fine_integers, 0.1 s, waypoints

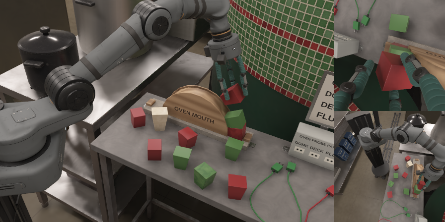R 730 208 216, 29 -24 -92, -93 -31 -21, 57. Base. Camera 319 -624 819, 16 77 -62, 98 -17 3
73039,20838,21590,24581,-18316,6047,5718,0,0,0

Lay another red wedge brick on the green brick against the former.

73975,20733,17240,25142,-17303,6027,4613,-2,6,2
